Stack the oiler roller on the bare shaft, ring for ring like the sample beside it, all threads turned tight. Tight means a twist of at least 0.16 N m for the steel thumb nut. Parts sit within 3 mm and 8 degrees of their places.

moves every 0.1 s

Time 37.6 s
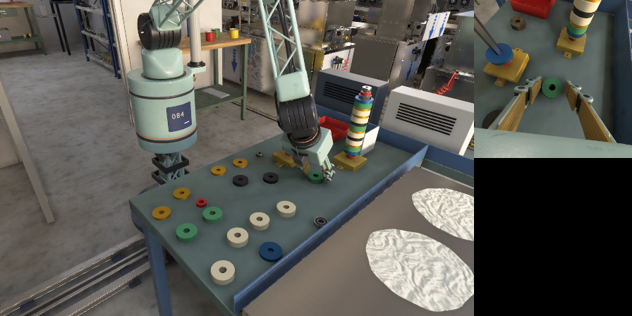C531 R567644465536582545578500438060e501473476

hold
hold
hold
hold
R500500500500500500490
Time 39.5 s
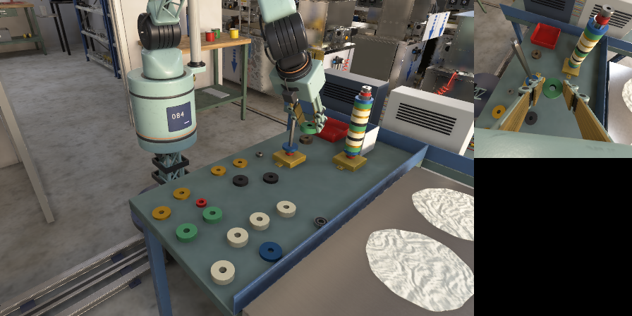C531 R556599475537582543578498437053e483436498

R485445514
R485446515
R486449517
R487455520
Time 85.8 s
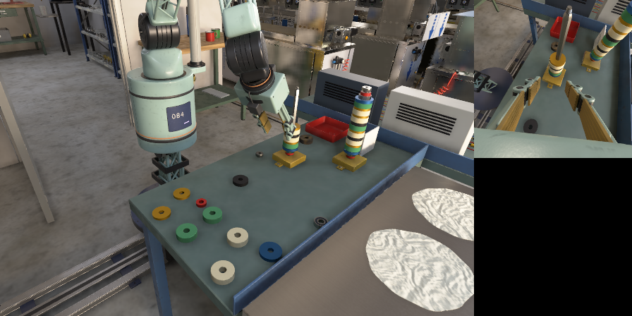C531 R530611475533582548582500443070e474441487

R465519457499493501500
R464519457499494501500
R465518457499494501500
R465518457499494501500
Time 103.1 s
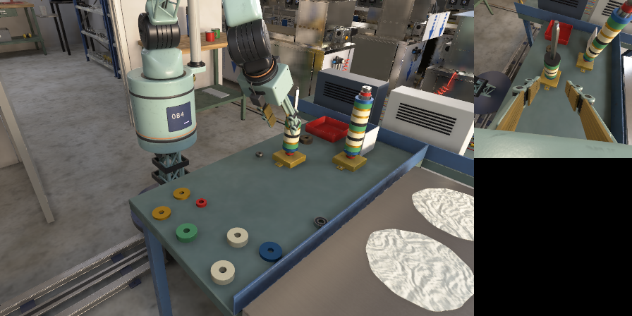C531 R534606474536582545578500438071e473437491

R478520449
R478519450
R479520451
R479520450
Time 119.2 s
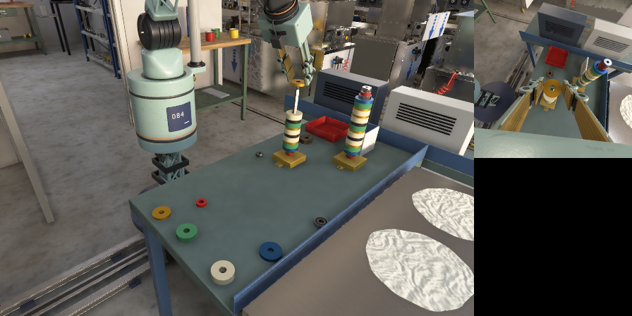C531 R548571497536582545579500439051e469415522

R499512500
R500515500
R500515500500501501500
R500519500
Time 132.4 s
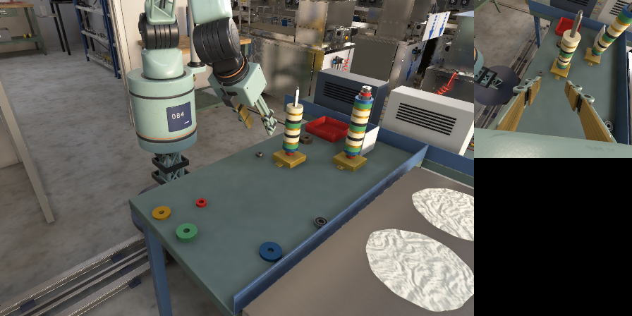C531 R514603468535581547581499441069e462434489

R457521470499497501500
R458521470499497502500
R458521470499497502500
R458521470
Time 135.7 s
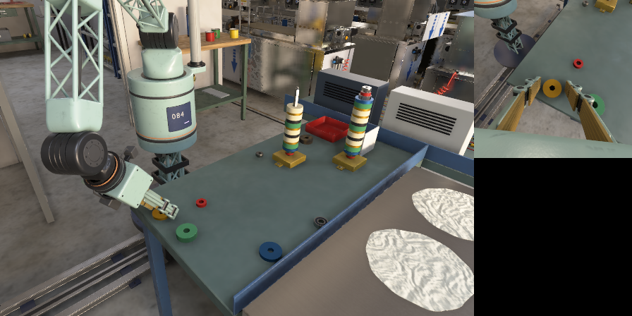C531 R445645419528582551588500452069e420479445

hold
hold
hold
hold
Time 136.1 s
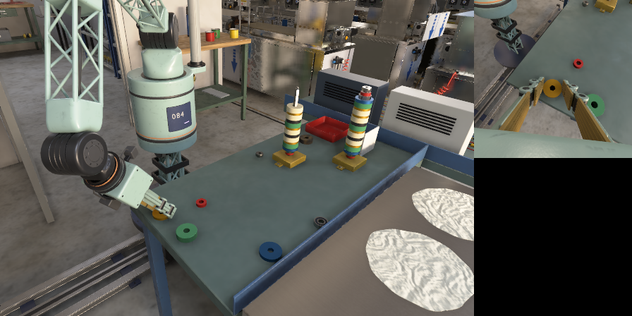C531 R445645419528582551588500452051e420479445

hold
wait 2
R503485502
R508470506
R520461515499501501500
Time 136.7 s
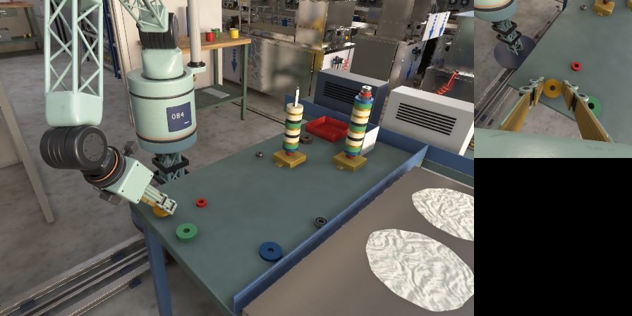C531 R446639420528582550588500452051e421475448

R532464524500502501500
R540467530
R541468531502501499500
R541469531502502499500
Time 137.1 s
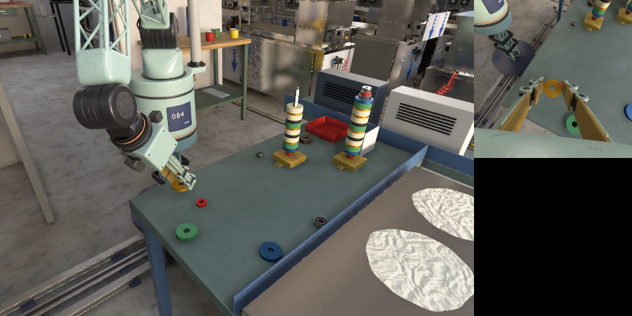C531 R461625431527583549587500450051e431459458

R541469531
R541469530502502499500
R542469531502502498500
R541469531502502498500
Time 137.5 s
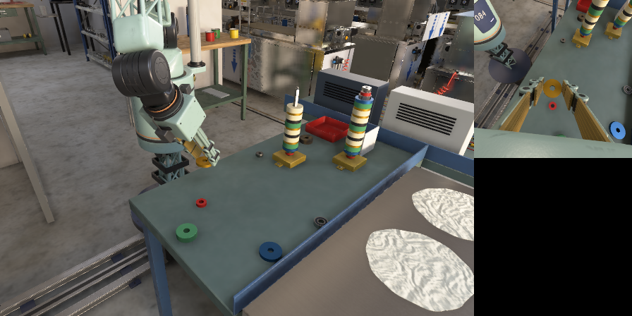C531 R477613444529583548585500448051e441446470

R542469531501503499500
R541469530
R541469531502502499500
R541470530502502498500
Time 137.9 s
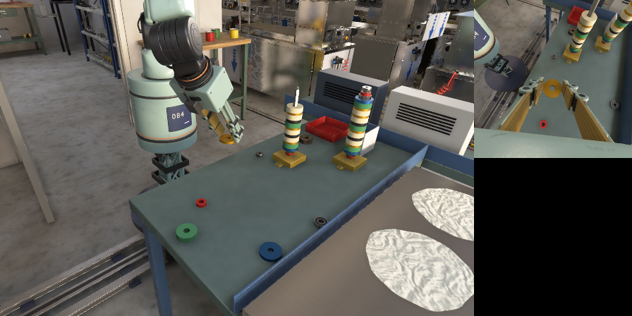C531 R494600457530583547584501445051e449435484

R542470530502502498500
R542469530501502498500
R542469531501502499500
R541468531502503498500
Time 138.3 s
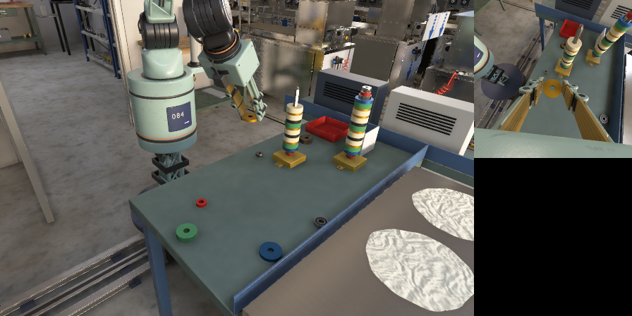C531 R511588469531583546582500443051e456425498

R541469531
R541469530502502498500
R542470530501502499500
R542472530501502499500
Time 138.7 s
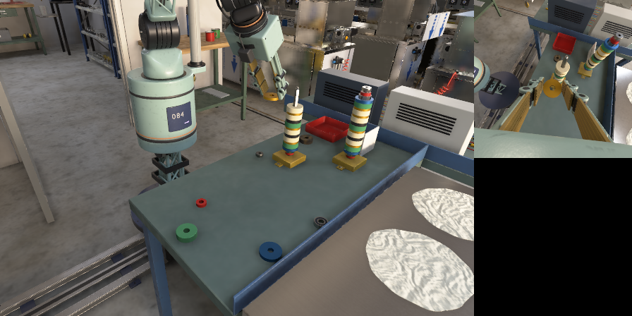C531 R527576482533583545580501440051e461418513

R540476529501502498500
R536485526
R531494522
R526503518502501498500
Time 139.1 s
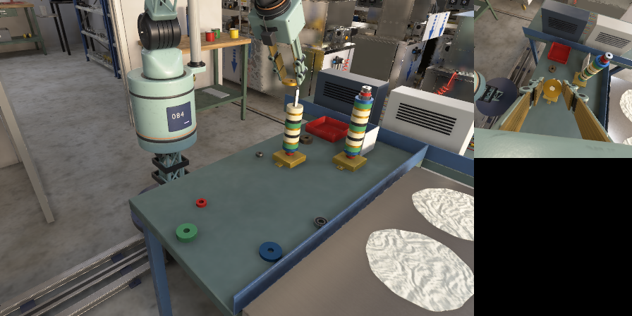C531 R542569493534583544579500439051e466414522

R521507514
R513505509
R506502503
hold
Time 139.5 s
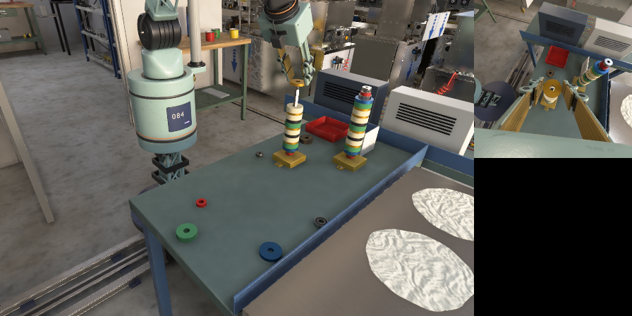C531 R548571497535582545579500439051e469415523

hold
R500500500
hold
hold
R500506500
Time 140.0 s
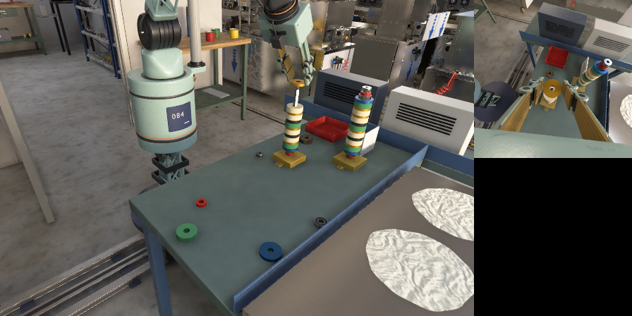C531 R548571497535582545579500438051e469415523

R500513501
R500517501
R500517500
R500522499
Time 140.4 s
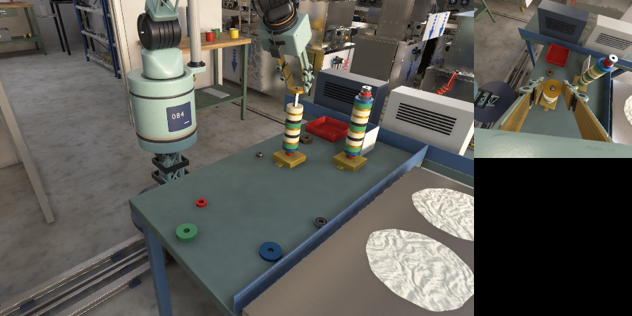C531 R548578497536582545579500439051e472418519

R500529500
R500530500
R500525500
R500515500
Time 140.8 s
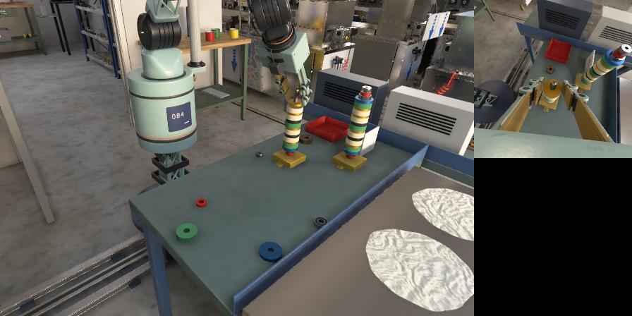C531 R548590497535582546579500439051e477424513

R500507500499500500514
hold
hold
hold
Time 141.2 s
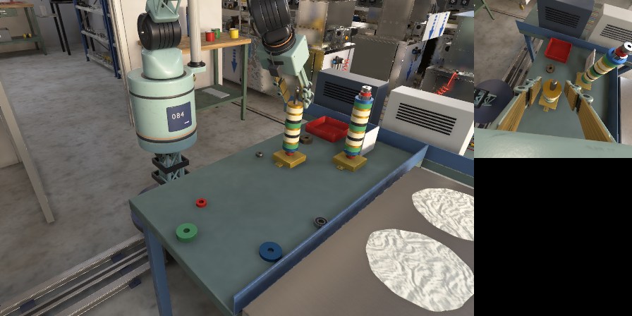C531 R548590497535582545579500439065e477424512

hold
hold
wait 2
R491496489
R482493477500500500505
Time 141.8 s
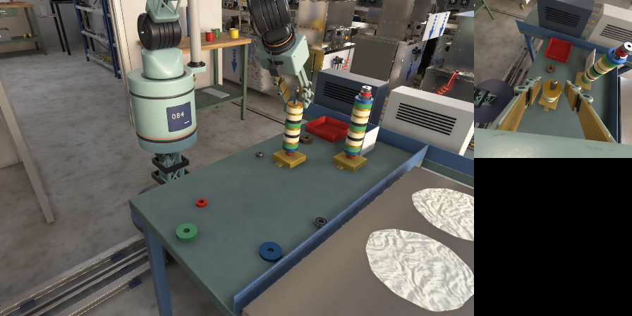C531 R547590496535582545579500439065e477424512

R472495465
R468502460
R466511459
R466518459
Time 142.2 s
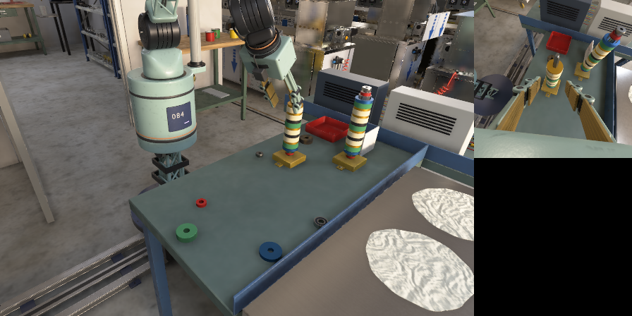C531 R535590481536582545579499439070e469426503

R467523461500500501500
R467524460
R467523461
R467523461
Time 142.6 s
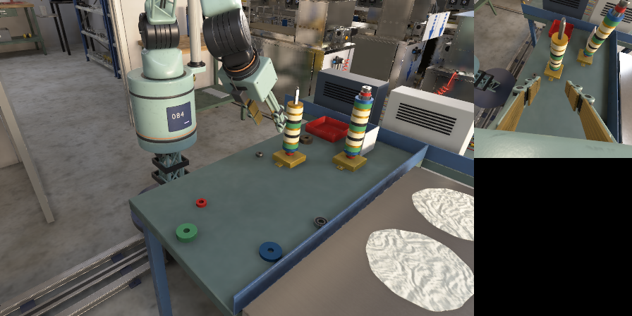C531 R521599465536581546579500439070e463435489

R466523461
R467523461
R467523461
R467523461
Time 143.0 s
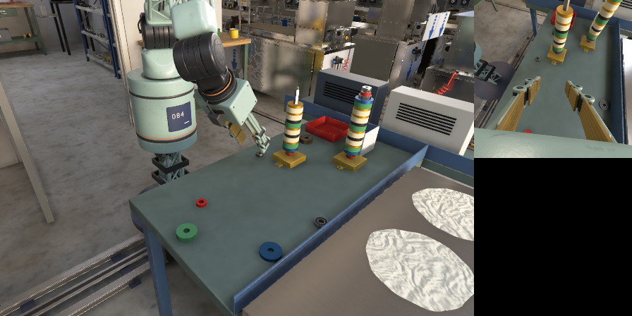C531 R508608449536581546579500439070e456444476

R467523461
R467523461
R467523461
R467524460
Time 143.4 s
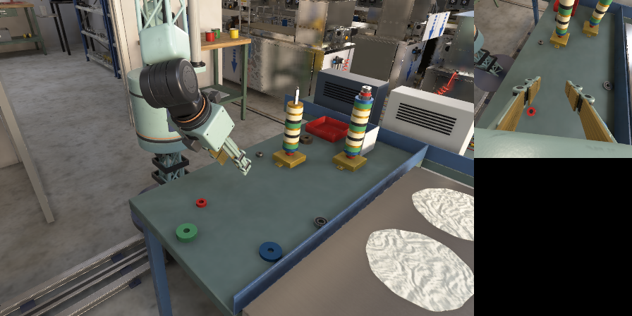C531 R494617433536581546579500439070e447455464

R467524460
R467523460498501501500
R467523461
R468523461
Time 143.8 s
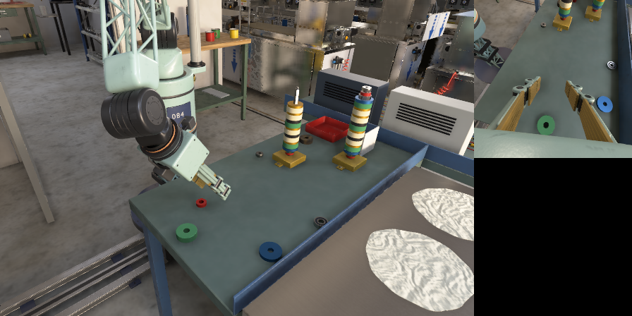C531 R480626417536581546579500438070e439467454

R469523462
R470521464
R476517471
R483513479
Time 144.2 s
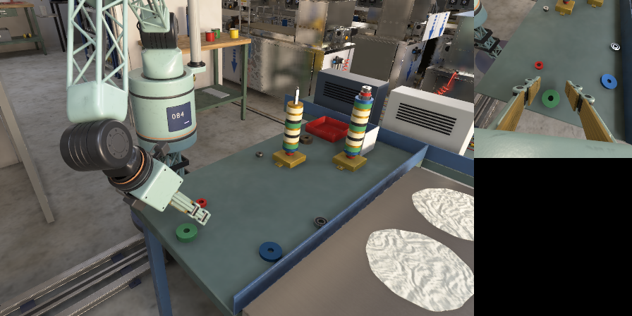C531 R468634402536581546579500438070e431480445

R491508489
hold
R500501499
hold
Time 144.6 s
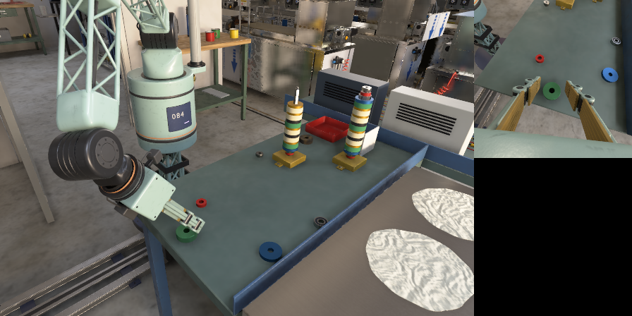C531 R466636399536582545579500438070e429483444

R500500500
hold
hold
hold
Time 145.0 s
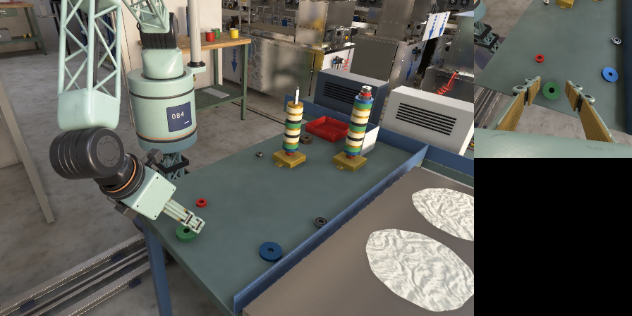C531 R466636399535582545579500438070e429482444

R500510500
R500519500
R500523499
R500518499
